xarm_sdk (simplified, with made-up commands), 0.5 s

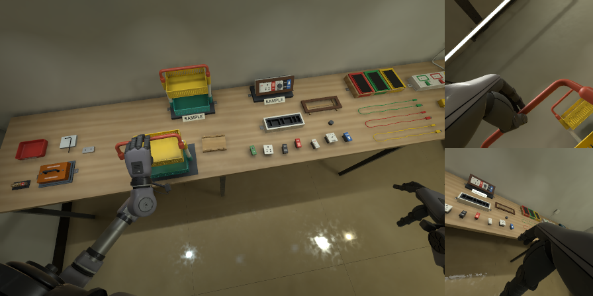R 481 -484 324, 0 0 -100, 100 0 0, 96, tips 15 -12 123, 26 105 124, 5 106 125, -16 106 122, -40 102 103. L 402 378 332, 78 48 -40, -41 -10 -91, 8, tips 15 -35 125, 21 -59 126, 5 -57 124, -11 -55 122, -29 -53 109. Base. Head 20 66. Camera 216 20 937, 38 14 -91, 34 -94 0
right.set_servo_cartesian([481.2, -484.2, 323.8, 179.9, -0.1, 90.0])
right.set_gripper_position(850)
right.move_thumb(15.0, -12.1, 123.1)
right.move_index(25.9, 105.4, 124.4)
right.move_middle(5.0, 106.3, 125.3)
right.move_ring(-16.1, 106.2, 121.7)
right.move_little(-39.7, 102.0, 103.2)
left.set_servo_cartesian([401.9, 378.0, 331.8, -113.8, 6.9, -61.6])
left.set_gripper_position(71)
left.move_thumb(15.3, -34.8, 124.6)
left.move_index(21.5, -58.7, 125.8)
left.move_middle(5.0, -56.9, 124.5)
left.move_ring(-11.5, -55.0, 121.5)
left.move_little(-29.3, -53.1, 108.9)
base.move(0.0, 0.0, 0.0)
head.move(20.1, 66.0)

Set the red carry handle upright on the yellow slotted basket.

right.set_servo_cartesian([481.3, -484.4, 323.9, 179.9, -0.1, 90.0])
left.set_servo_cartesian([418.6, 391.4, 324.3, -92.4, 5.9, -59.9])
left.set_gripper_position(0)
left.move_thumb(17.1, -55.3, 117.3)
left.move_index(20.4, -48.3, 121.5)
left.move_middle(5.0, -48.2, 119.8)
left.move_ring(-11.5, -53.1, 120.8)
left.move_little(-29.6, -53.0, 108.9)
